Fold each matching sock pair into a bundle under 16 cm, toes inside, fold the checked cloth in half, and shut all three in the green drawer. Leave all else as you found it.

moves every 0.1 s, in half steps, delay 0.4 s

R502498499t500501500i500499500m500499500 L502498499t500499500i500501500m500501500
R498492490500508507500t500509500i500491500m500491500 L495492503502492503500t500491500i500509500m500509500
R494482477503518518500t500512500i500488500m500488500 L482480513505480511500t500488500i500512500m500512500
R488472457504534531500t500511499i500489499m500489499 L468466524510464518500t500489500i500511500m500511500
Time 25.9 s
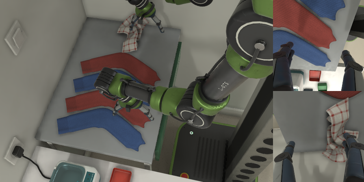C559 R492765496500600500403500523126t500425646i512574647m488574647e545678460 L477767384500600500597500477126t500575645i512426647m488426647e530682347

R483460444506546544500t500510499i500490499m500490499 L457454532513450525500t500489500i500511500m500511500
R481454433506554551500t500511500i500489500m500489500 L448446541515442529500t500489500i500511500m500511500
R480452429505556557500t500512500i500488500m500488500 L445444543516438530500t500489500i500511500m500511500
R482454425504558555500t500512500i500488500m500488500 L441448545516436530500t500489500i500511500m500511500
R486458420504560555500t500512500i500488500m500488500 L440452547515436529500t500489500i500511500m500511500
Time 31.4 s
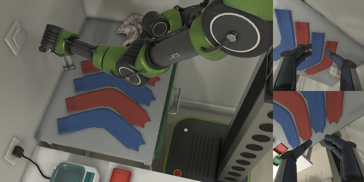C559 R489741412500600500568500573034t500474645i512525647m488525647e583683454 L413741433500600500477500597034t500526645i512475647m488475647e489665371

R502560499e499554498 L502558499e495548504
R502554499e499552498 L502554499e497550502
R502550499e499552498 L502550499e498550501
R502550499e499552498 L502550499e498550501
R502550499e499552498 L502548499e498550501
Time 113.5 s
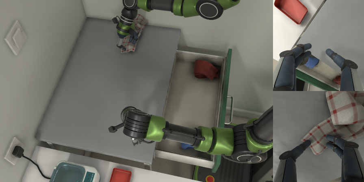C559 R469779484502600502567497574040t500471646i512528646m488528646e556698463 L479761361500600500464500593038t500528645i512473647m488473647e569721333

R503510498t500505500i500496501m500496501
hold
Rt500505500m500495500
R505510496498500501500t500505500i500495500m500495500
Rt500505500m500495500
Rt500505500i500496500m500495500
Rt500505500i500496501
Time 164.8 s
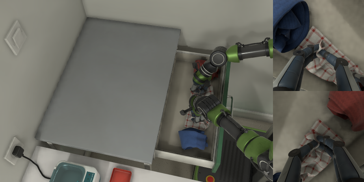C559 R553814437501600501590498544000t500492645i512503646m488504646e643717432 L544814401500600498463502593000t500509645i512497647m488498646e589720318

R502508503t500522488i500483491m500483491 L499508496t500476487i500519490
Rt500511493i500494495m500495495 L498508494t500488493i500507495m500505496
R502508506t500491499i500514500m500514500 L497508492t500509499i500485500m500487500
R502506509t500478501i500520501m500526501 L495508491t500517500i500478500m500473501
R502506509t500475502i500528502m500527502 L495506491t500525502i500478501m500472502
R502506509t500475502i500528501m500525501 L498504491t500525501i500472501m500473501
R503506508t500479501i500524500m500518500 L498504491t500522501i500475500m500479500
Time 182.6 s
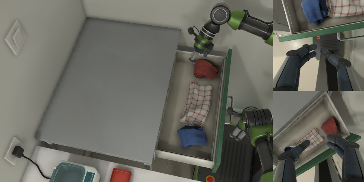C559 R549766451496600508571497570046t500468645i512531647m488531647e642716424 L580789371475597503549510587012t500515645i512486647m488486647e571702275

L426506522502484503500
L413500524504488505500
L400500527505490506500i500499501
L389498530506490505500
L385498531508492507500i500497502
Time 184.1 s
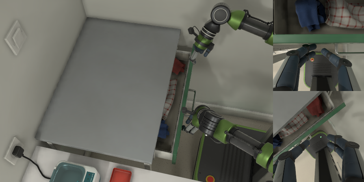C559 R549766451496600508571497570046t500468645i512531647m488531647e642716424 L527800387461591512531501595013t500516646i512487646m488485647e604717312

L465498510i500494502
L471498508
L481498505i500494501
hold
Li500493502
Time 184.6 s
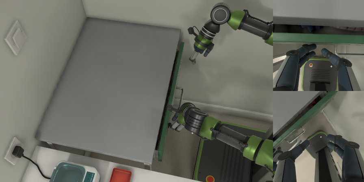C559 R549766451496600508571497570046t500468645i512531647m488531647e642716424 L517799390460591512529501596013t500516646i512486647m488485647e599719319

hold
Li500492503
hold
Lt500501500i500491503
L501492502t500509500i500481503m500491500
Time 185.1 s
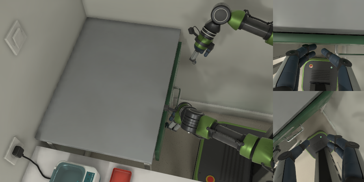C559 R549766451495600508571498570046t500468645i512531647m488531647e642716424 L515800390460591511529501596013t500516646i512487645m488485647e598720320

L522486496t500517500i500471502m500482500
L549476488t500516500i500467501
L576466477i500479499
L580448469i500500499
L569426465i500509500
L549410462i500510500
L536402462
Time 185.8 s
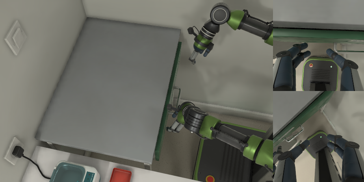C559 R548766451496600508571497570046t500468645i512531647m488531647e642716424 L521796388459591511529501596053t500533646i512457647m488469647e603718314

L525410463
L518424471
L513448480
L507472490
hold
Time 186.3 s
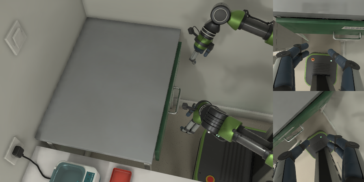C559 R549766451496600508571497570046t500468645i512531647m488531647e642716424 L532778380459591512529501596050t500534646i512466647m488467647e616711304

hold
hold
hold
hold
hold
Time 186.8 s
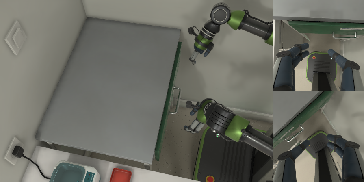C559 R549766451496600508571497570046t500468645i512531647m488531647e642716424 L534772378459591512529501596050t500534646i512466647m488467647e619709303

hold
hold
hold
hold
hold
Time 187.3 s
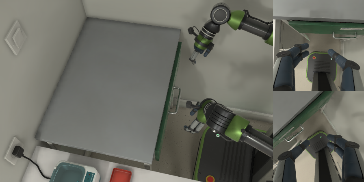C559 R549766451496600508571497570046t500468645i512531647m488531647e642716424 L534772378459591512529501596050t500534646i512466647m488467647e619709303

hold
hold
hold
hold
hold
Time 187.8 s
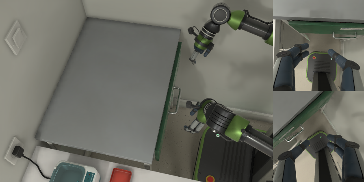C559 R549766451496600508571497570046t500468645i512531647m488531647e642716424 L534772378459591512529501596050t500534646i512466647m488467647e619709303

done
